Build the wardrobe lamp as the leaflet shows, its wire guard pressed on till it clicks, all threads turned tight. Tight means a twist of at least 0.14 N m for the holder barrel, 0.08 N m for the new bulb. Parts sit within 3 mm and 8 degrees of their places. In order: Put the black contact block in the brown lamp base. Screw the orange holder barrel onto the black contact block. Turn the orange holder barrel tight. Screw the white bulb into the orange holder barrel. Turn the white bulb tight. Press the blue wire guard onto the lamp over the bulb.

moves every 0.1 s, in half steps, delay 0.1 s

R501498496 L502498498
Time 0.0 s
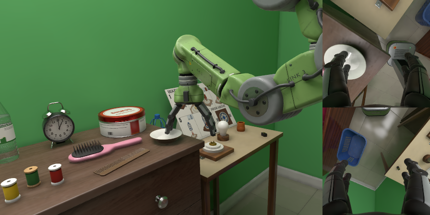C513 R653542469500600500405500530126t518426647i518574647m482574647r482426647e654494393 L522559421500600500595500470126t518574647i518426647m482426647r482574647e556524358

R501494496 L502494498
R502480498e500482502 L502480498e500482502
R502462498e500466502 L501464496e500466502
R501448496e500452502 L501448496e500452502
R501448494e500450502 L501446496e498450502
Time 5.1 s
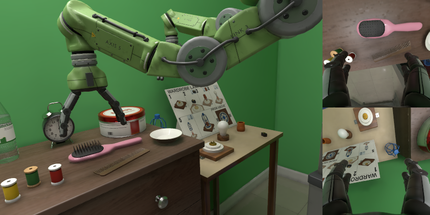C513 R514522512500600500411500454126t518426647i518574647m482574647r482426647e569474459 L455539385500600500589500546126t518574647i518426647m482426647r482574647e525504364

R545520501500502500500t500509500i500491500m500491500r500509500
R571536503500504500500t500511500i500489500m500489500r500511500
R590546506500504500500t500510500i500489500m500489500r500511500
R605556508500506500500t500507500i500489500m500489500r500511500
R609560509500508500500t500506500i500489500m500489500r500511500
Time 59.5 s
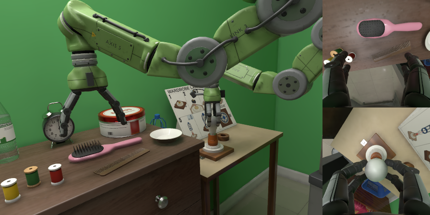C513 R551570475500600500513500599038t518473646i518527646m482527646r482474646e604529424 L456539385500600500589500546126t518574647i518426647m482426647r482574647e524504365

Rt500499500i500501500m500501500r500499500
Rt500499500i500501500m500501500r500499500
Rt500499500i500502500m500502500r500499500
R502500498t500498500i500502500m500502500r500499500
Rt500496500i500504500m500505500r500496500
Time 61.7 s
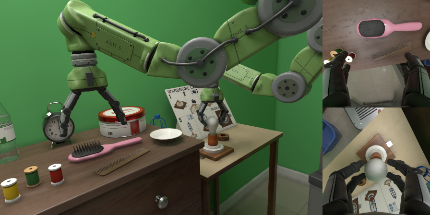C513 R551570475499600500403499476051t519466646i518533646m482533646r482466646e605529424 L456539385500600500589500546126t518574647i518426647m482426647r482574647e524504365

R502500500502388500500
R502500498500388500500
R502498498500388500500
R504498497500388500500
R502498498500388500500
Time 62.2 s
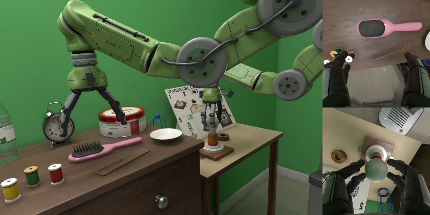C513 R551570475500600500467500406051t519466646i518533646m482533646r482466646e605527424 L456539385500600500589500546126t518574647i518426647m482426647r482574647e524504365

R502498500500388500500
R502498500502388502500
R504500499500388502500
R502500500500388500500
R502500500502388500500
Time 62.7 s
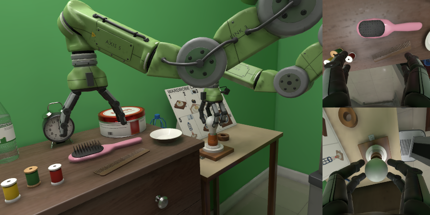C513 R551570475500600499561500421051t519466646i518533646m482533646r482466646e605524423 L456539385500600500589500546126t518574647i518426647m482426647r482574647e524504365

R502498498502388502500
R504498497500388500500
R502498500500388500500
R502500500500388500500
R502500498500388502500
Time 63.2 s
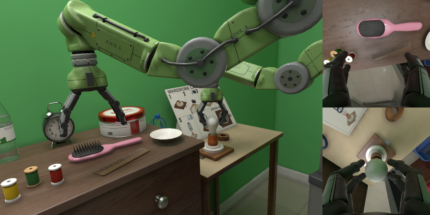C513 R551570475500600500600500508051t519466646i518533646m482533646r482466646e606521423 L456539385500600500589500546126t518574647i518426647m482426647r482574647e524504365

R502498498500388502500
R504498499500388500500
R502498500500392500500
R502500500500416500500
R502500500500442502500
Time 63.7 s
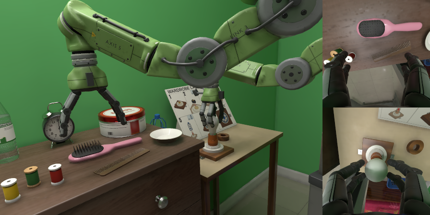C513 R551570475500600500549500587051t519466646i518533646m482533646r482466646e606518423 L456539385500600500589500546126t518574647i518426647m482426647r482574647e524504365

R502498498500456502500
R504498497500458500500
R502498500502458500500
R502500500502470500500t500505500i500496500m500496500r500505500
R502500500500486500500
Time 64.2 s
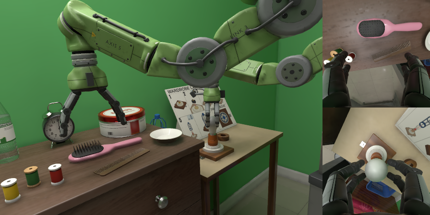C513 R551570475500600500512500599051t519467646i518533646m482533646r482466646e606515422 L456539385500600500589500546126t518574647i518426647m482426647r482574647e524504365

Ri500496500m500496500e500478500
Rt500504500i500496500m500496500r500504500
Rt500504500i500496500m500496500r500504500
Rt500499500i500496500m500496500r500499500
Rt500503499i500495499m500495499r500505499
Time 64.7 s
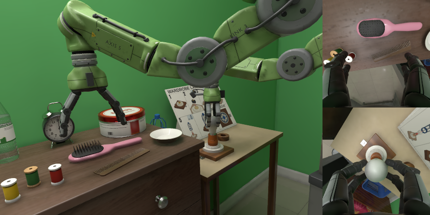C513 R551570475500600500509500600039t519472646i518527646m482528646r482471646e607512422 L456539385500600500589500546126t518574647i518426647m482426647r482574647e524504365

Rt500509498i500488497m500487497r500514497
Rt500515496i500481494m500481494r500522494
R502498498
Rr500519494
Rm500481494
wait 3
R502498500500508500500
R502498500500544500500
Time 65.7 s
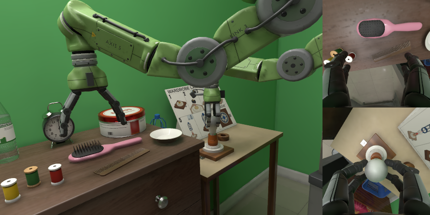C513 R551571475500600500510500599037t519474646i518527646m482527646r482473646e607512422 L456539385500600500589500546126t518574647i518426647m482426647r482574647e525504365

R502498500500584500500
R502498500500608500500
R502498498500612500500
R502498498500612500500
R502498500500612500500
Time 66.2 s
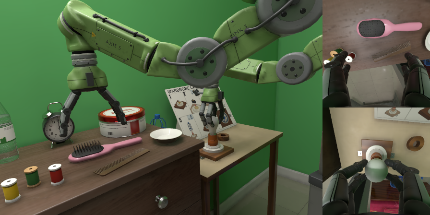C513 R551571475500600500583500556036t519474646i518527646m482527646r482473646e606516422 L456539385500600500589500546126t518574647i518426647m482426647r482574647e525504365

R502498500500612500500
R502498498500612500500
R502498498500612500500
R502498498500612500500
R502498500500612500500
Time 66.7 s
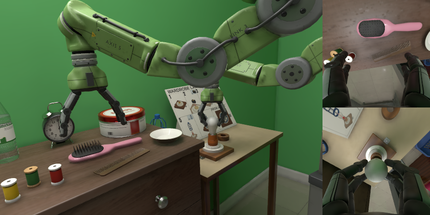C513 R551571475500600500592500461036t519474646i518527646m482527646r482473646e606519422 L456539385500600500589500546126t518574647i518426647m482426647r482574647e525504365

R502498498500614500500
R502498498500614500500
R502498498500612500500
R502498500500612500500
R502498500500612500500
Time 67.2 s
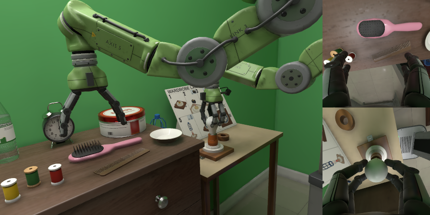C513 R551571475500600500517500401036t519474646i518527646m482527646r482473646e606522423 L456539385500600500589500546126t518574647i518426647m482426647r482574647e525504365

R502498500498612500500
R500498500498612500500
R502498500500612500500
R502498500500612500500
R502498498500612500500
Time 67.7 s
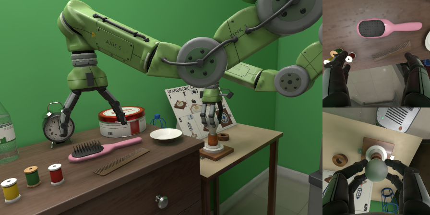C513 R551571475500600500426500432036t519474646i518527646m482527646r482473646e606525423 L456539385500600500589500546126t518574647i518426647m482426647r482574647e525504365

R502498500500612500500
R502498500500612500500
R502498500500612500500
R502498500500614500500
R502498500500614500500
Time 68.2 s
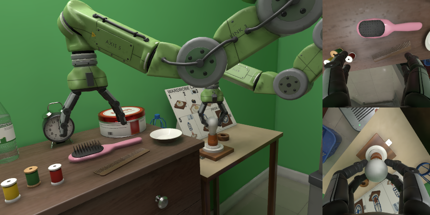C513 R551571475500600500403500525036t519474646i518527646m482527646r482473646e605527424 L456539385500600500589500546126t518574647i518426647m482426647r482574647e525504365

R502498500500612502500
R502498500500612502500
R502498500500612500500
R502498500500606500500
R502498500500574500500
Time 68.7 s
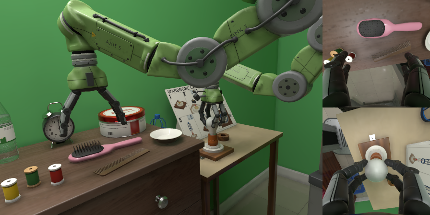C513 R551571475500600500467500594036t519474646i518526646m482527646r482473646e605529424 L456539385500600500589500546126t518574647i518426647m482426647r482574647e525504365

R502498498500542500500
R502498498500522500500
R502498500500518502500
R502498500500516502500
R502496498500516500500
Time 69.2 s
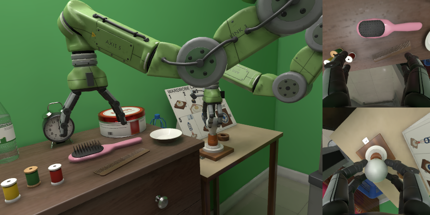C513 R551571475500600500493500600036t519474646i518526646m482527646r482473646e605529424 L456539385500600500589500546126t518574647i518426647m482426647r482574647e525504365

R502496498500518500500
R502498500500518500500
R502498500500518500500
R502496498500518500500
R502500500500518500500e498508502
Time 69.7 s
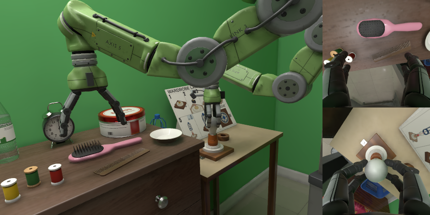C513 R551571475500600500509500600036t519474646i518527646m482527646r482473646e605529424 L456539385500600500589500546126t518574647i518426647m482426647r482574647e525504365

R502500500500516500500
R502496500500514500500t499507498i501490497m501490497r501511497
Rt500501500i500499500m500499500r500501500
Rt500499500i500501500m500501500r500499500
Rt500499500i500502500m500501500r500499500
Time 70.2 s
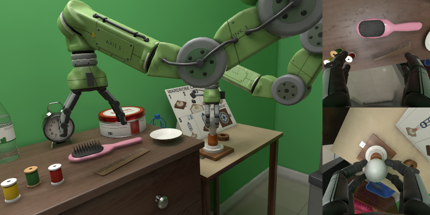C513 R551571475500600500518500598039t519472647i518528646m482528646r482471647e604531424 L456539385500600500589500546126t518574647i518426647m482426647r482574647e524504365

Rt500499500i500502500m500502500r500499500
Rt500498500i500502500m500502500r500498500
Rt500495500i500505500m500505500r500496500
Rr500495500
Rr500497500
hold
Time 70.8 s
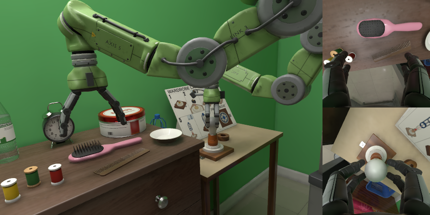C513 R551571475500600500518500598051t519467647i518534646m482534646r482466647e604531424 L456539385500600500589500546126t518574647i518426647m482426647r482574647e524504365

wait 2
R502500500500456500500
R502500500500412500500
R502498500500388500500
R502498500500388502500
R502498500500388502500
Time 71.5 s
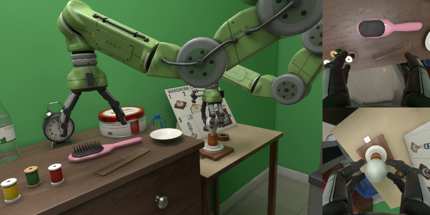C513 R551571475500600500460500592051t519467647i518534646m482534646r482466647e604530424 L456539385500600500589500546126t518574647i518426647m482426647r482574647e524504365

R502500500500388500500
R502498498500386500500
R502498498500388500500
R502498500500388502500
R502500500500388502500
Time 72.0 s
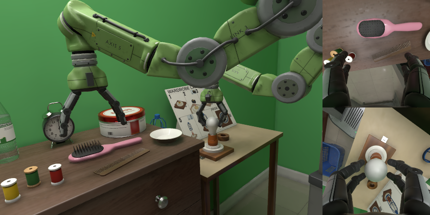C513 R551571475500600500401500516051t519467647i518534646m482534646r482466647e604529424 L456539385500600500589500546126t518574647i518426647m482426647r482574647e524504365

R502500500502388500500
R502498500502388500500
R504498499500386500500
R504498497500388500500
R502500498500388502500
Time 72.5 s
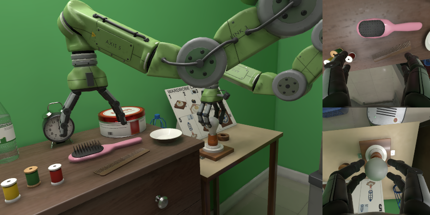C513 R551571476500600499433500426051t519467647i518534646m482534646r482466647e605527424 L456539385500600500589500546126t518574647i518426647m482426647r482574647e524504365

R500498500500388502500
R502500500500388500500
R502498498502388500500
R504500497502388502500
R502498500500388502500
